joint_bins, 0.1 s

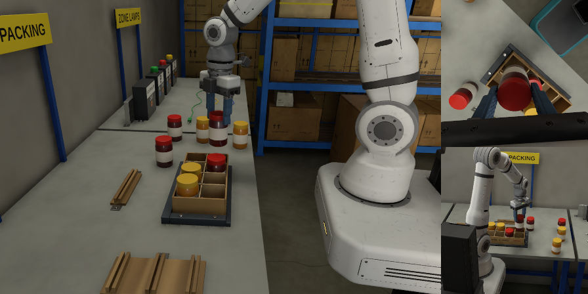R joints 20 11 122 0 46 -72, 445 -142 188, 1 -1 -100, -79 61 -1, 53. Torso joints 503. Base. Camera 313 702 479, 13 -90 -41, -99 -16 2

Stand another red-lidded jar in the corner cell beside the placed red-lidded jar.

128 132 130 128 123 128 97 128 128 128 128
